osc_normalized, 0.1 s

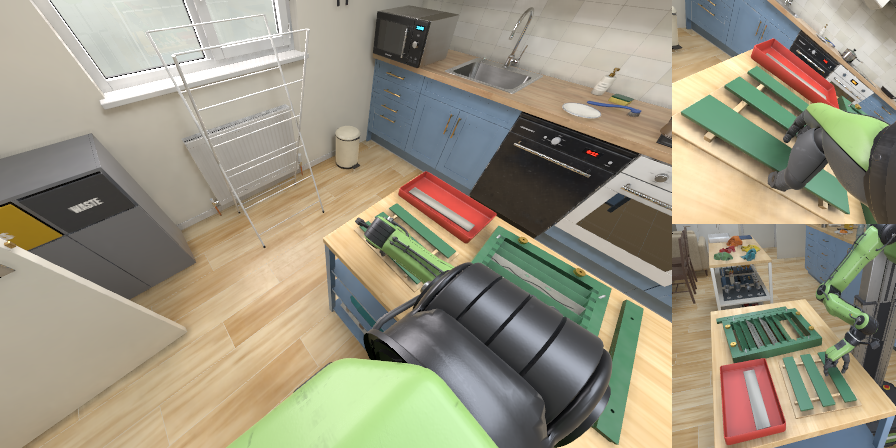R 344 -440 33, 0 0 -100, 3 -100 0, 35, tips 15 12 124, 15 81 125, 6 43 74, -10 40 66. Base. Head -35 52. Camera 112 -43 704, 51 -35 -79, -57 -82 0

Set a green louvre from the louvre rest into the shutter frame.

[0.000, 0.000, 0.000, 0.000, 0.000, 0.000, 0.28, 0.000, 0.000, 0.000, 0.000, 0.000, 0.000, 0.000, 0.000, 0.000, 0.000, 0.000, 0.000, 0.000, 0.000, 0.000, 0.000, 0.000]
